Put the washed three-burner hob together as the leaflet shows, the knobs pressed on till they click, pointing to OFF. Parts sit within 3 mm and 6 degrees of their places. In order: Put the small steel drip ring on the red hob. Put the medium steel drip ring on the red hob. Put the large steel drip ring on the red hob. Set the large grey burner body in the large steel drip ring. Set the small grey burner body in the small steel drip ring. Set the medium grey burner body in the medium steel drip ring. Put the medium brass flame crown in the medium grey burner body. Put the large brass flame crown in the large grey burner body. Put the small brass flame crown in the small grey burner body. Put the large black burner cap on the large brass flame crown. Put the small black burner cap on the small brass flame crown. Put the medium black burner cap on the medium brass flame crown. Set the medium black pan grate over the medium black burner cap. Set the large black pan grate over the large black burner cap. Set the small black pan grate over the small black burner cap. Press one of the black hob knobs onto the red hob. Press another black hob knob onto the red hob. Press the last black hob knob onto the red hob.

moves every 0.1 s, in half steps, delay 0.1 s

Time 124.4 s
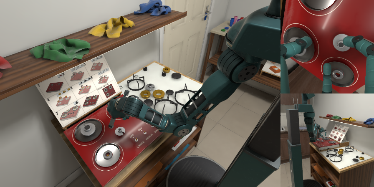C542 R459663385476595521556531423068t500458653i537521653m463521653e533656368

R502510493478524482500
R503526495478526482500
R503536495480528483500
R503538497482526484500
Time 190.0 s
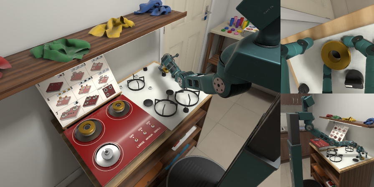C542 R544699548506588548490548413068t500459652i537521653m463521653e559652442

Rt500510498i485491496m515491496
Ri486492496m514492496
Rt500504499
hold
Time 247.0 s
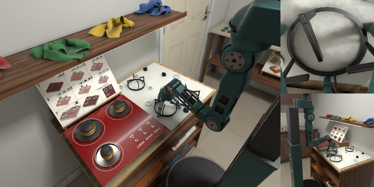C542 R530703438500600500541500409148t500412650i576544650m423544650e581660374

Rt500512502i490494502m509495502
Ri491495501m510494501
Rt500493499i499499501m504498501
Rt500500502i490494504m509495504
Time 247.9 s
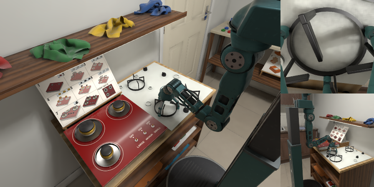C542 R530703438500600500541500409143t500419653i569540653m432539653e581660374

R498480501
R496460501
R492440499
R482424494500496500500
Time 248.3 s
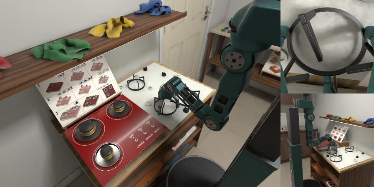C542 R529696438500600500541500409143t500419653i569540653m432539653e579660376

R467412488500490500500
R449412480500486500500
R435420471499484498500
R420436470499484498500
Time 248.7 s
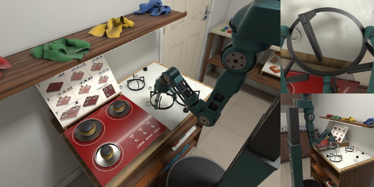C542 R518677433500600500550500413143t500419653i569540653m432539653e570659384

R408452477500484500500
R399466485500486500500
R396474493498488501500
R394482497498488501500
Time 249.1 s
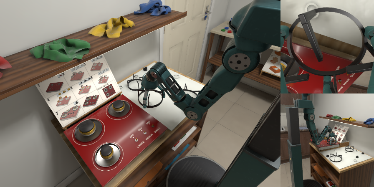C542 R499671431500600500557500418143t500419653i569540653m432539653e554654390

R392486499498490501500
R394490497501490502500
R392492496501490502500
R393500493501490502500i473486504m525487504
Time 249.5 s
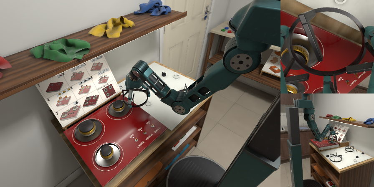C542 R477669430501600500563500423143t500419653i569540653m432539653e539647393

R393508487500490503500
R409524484500492503500i473486504m525487504
R433542485500494503500i473486504m525487504
R461552491501496502500i473486504m525487504
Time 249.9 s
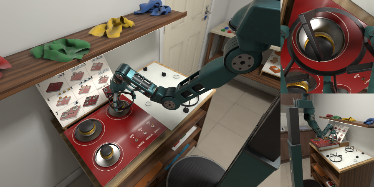C542 R457676427501600500568499427143t500418653i569540653m432539653e528640393

R485550497i473486504m525487504
R498536501i473486504m525487504
R504518502500500503500i473486504m525487504
Ri473486504m525487504
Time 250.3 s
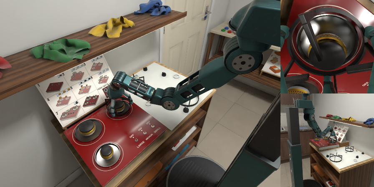C542 R456682427500600500569500427143t500418653i569540653m432539653e529640393

R500496500i473486504m525487504
Ri473486504m525487504
Ri473486504m525488504
Ri473486504m525488504
R502500496501502502500i473486504m525488504
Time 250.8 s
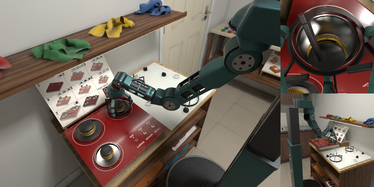C542 R456682427500600500569500427143t500418653i569540653m432539653e529641393

R501502492503504503500i473486504m525488504
R501504492i473486504m525488504
R501502494i473487504m525488504
R500504497i473487504m525488504
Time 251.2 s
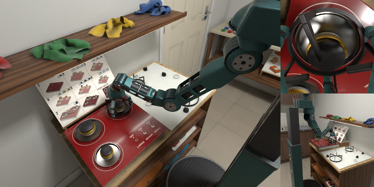C542 R456683425498600501567502426143t500418653i569540653m432539653e530642391

R502508499i472487504m525488504
R503510500i472487504m525488504
R501510502i472487504m526488504
R500508500i472487504m526488504
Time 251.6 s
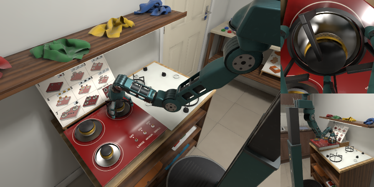C542 R456685425498600501567502426143t500418653i569540653m432539653e530642391

R500508500i472487504m526488504
R500508500i472487504m526488504
R500506500i472487504m526488504
Ri472487504m526488504
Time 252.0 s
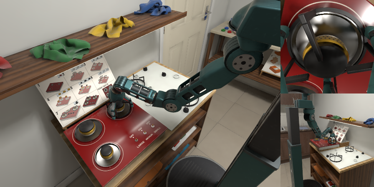C542 R456687425498600501567502426143t500418653i569540653m432539653e531642391

Ri472487504m526488504
Ri472487504m526488504
Ri474488504m524489504
R500502500t500506502i488494503m512495503
Rt500499500i500500501m500500501
Ri501500500m499501500
Rt500498500i501501500m499501500
Rt500498500i501501500m499501500
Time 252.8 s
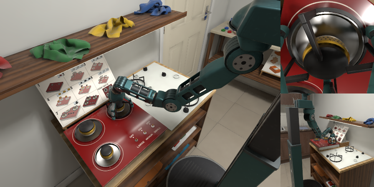C542 R456687425498600501567502426148t500416652i571541652m430541653e530642391

Rt500497499i502501500m498501500
Rt500496498i506503498m494504498
Ri506504497m493504497
Ri506503497
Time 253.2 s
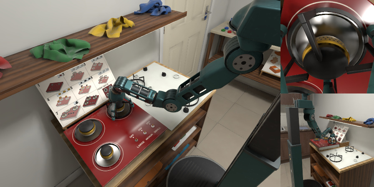C542 R456687425498600501567502426148t500412651i576544651m425543651e531642391

Ri501501499m498501498
Rm500500499
Rm501500500
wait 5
R500486500t500496498i503501498m497502498
R500468500t500492495i506504495m493504495
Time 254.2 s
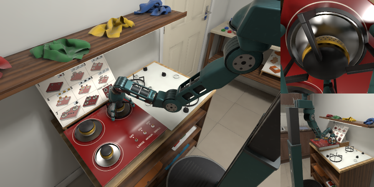C542 R456687425498600501567502426148t500411650i577545650m423544650e531642391

R500448500
R503436500
R505418503i502501499
R512408511502502499500
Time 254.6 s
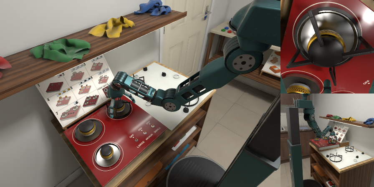C542 R457676425498600501567502426148t500404645i583548645m417548645e528640392

R537424529502508499500
R565454547500516500500
R586482556499520498500
R592498554499520498500
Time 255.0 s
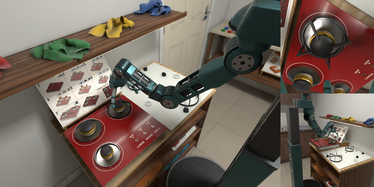C542 R468662434498600502560503420148t500403645i583548645m416548645e531641396

R596510547499520498500
R597516542499520498500
R599520535500520497500
R601520531502522499500
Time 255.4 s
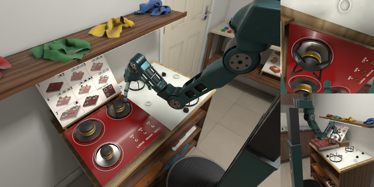C542 R488665443499600502548502412148t500403645i583548645m416548645e542647398

R601518528500522500500
R603516527499522498500
R603516524499524498500
R604516522499524498500
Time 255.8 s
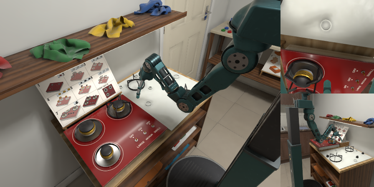C542 R509669448499600501533502406148t500403645i583548645m416548645e555653397

R604514522499526498500
R604512522500526497500
R604512522500528497500
R603514524499530498500
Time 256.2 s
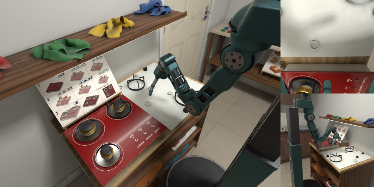C542 R528671452499600501517501402148t500403645i583548645m416548645e565656394

R601514528499532498500
R601516531500532500500
R602520529502532499500
R600524526500532497500
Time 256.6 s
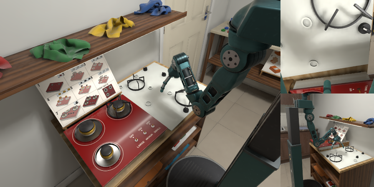C542 R552675459499600501492501400148t500403645i583548645m416548645e572658393

R588530518499530498500
R571534511500524500500
R548538504502516499500
R527536501500508497500
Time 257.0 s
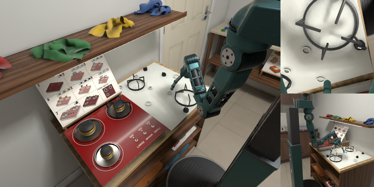C542 R567682461499600500474500403148t500403645i583548645m416548645e577659389

R510522500
R503508500
hold
hold
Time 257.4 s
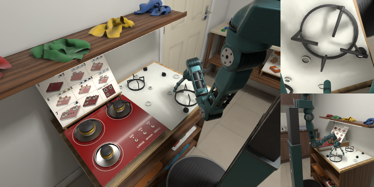C542 R569685461500600500473500404148t500403645i583548645m416548645e577659388

R498522494
R497544490500502500500
R497556490
R497556497
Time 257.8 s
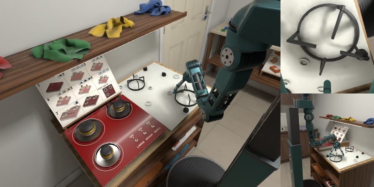C542 R569690460500600500473500404148t500403645i583548645m416548645e578659384

R500552500
R500546500
R500534500
R500522500
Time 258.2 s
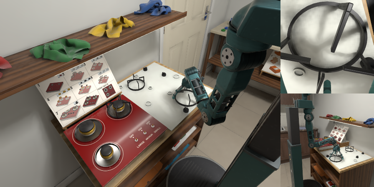C542 R568701460500600500473500404148t500403645i583548645m416548645e579660381

R500512500
R500508500
hold
hold
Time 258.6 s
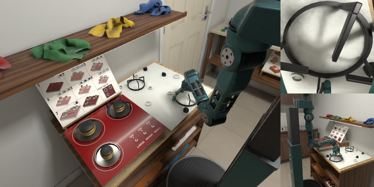C542 R568703460500600500472500404148t500403645i583548645m416548645e579660380

hold
Rt500507505i495497504m505497504
Rt500513507i490494507m510494507
Rt500513506i489494507m511494507
Rt500510503i489494504m511494504
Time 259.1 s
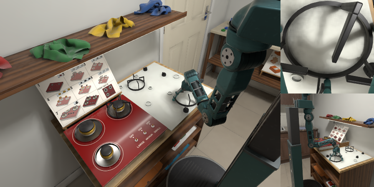C542 R568703460500600500473500404148t500412651i578545650m424544650e579660380

Rt500496498i497499501m501500500
Rt500502500i489494504m508495503
Rt500511503i480489507m517490506
Rt500518505i474485508m524486507
R500494500
R498482501
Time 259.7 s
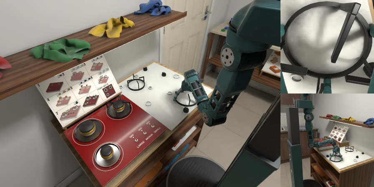C542 R568703460500600500473500404148t500412650i576544650m426543651e579660380

R491468508501498502500i476486507
R477458516501494502500
R456456526500486500500i477485507m522486506
R434462536500480500500
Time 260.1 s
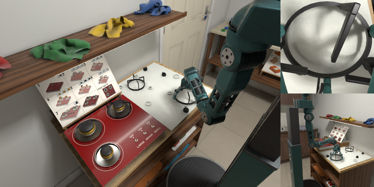C542 R565697462499600500475500403148t500412650i576544650m426543651e577659385

R420474541500476500500i477485507m522486506
R413482539500476500500i477485507m522486506
R410484533500476500500i477485507m521486506
R408482527500476500500i477485507m521486506
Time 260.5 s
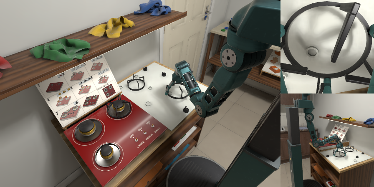C542 R549692470500600500492500400148t500412650i576544650m426543651e571657396

R407480523501476502500i477485507m521486506
R406480518501476502500i477485507m521486506
R407480513501476502500i478484507m521486506
R404480507498476501500t500517505i478484507m521485506
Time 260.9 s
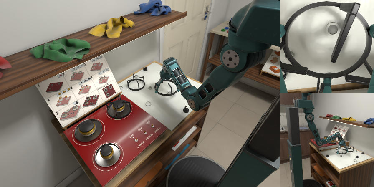C542 R527688475500600500511500401148t500412650i576544650m426543651e562653404

R409486503498478501500i478484507m521485506
R419496500501482502500i478484507m521485506
R442510499501486502500i478484507m520485506
R465522498501492502500i478484507m520485506
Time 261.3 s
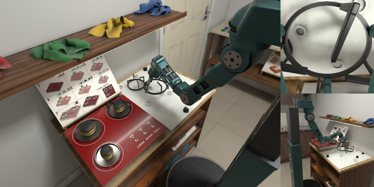C542 R511687475500600500524500403148t500412650i576544650m426543651e554649408

R484522500501496502500i478484507m520485506
R496512498i479484507m520485506
Ri479484507m520485506
Ri479484507m520485506
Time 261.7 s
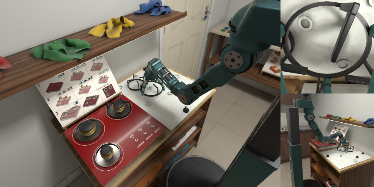C542 R508691475500600500527500404148t500412650i576544650m426543651e554649408

Ri479483507m520485506
Ri479483507m520484506
Ri479483507m520484506
Rt500518505i479483507m519484506
R503496500i479483507m519484506
Ri479483507m519484506
Ri479483507m519484506
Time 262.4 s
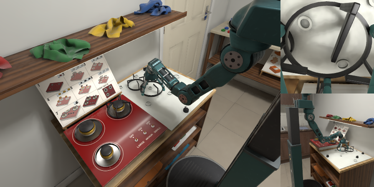C542 R508691475500600500526500404148t500413650i576544650m426543651e554649408

R500498500i480483507m519484506
Ri480483507m519484506
Ri480482507m519484506
Ri480482507m519484506
R500496500i480482507m519483506e497508505
Ri480482507m518483506e497514505
Ri480482507m518483506e495518507
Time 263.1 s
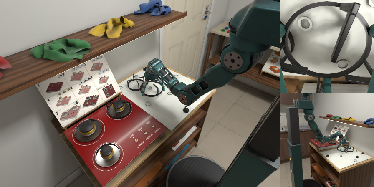C542 R508691475500600500526500404148t500413650i576544650m426543651e553650408

Ri480482507m518483506e495520507
Rt500519505i480482507m518483506e494524508
Ri481482507m518483506e492526509
Ri481482507m518483506e492528512
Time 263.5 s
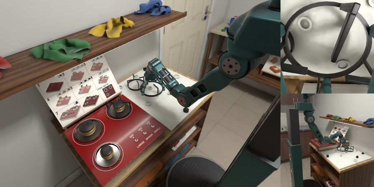C542 R508691475500600500526500404148t500413650i576544650m426543651e553655409

Ri481482507m518483506e492530512
R500496500499500498500i481482507m518483506e490530513
Ri481482507m517483506e489530515
Ri481482507m517484506e489532515
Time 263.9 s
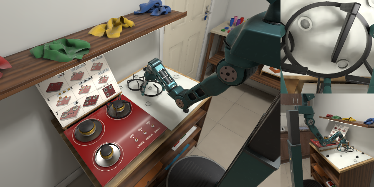C542 R508691475500600500526500404148t500413650i576544650m426543651e551662412

Ri481482507m517484506e489532515
Ri481482507m517484506e489532515
Rt500519505i481482507m517483506e489530515
Ri481482507m517484506e489528515
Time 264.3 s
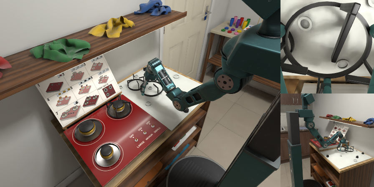C542 R508691475500600500527500404148t500413650i576544650m426543651e548668414

Ri481482507m517484506e489526515
Ri482482507m517484506e489526515
Ri482482507m517484506e487526516
Ri482482507m517484506e487526516
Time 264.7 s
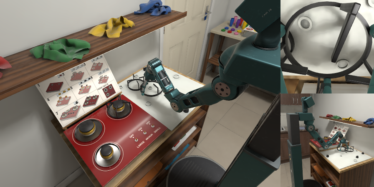C542 R508691475500600500526500404148t500413650i576544650m426543651e546674417

Ri482482507m516484506e487524516
R502498499i482482507m516484506e487524516
Ri482482506m516484506e487524519
Rt500520505i482482506m516484506e487522516
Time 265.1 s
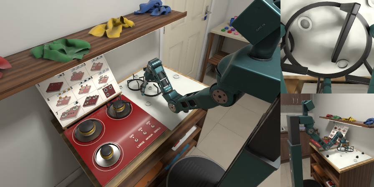C542 R508691475500600500526500404148t500413650i576544650m425543651e543679421

R500498500i482482506m516484506e490516513
Rt500519505i482482507m516483506e493510511
Ri482482507m516483506e494508508
Ri483482507m516483506
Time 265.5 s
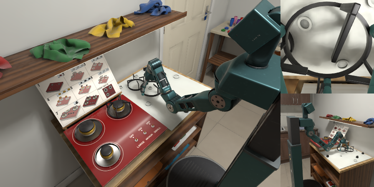C542 R508691475500600500526500404148t500413650i576544650m425543651e541682423

Ri483482506m516483505e497506505
Ri483482506m516484505
Ri483482506m516484505
Ri483482506m515484506
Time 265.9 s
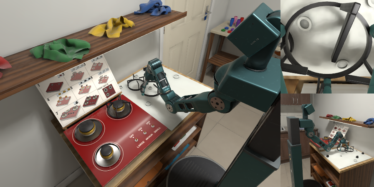C542 R508691475500600500526500404148t500413650i576544650m425543651e541682424

Ri483482506m515484506
Ri483482506m515484506
Rt500520505i483482506m515483506
R499492496501500502500i483482506m515483506
R495482488502500506500i483482506m515483505
R488468479506498511500t500519505i483482506m515483505
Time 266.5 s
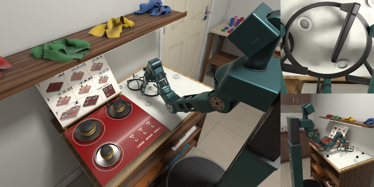C542 R508690474499600500526500404148t500413650i576544650m425543651e541682423

R474458472509496511500i483482507m515483506
R455450465509492511500i483482507m515484506
R437444459509486511500i484482506m515484506
R425444453509482511500t500520505i484482506m515484505
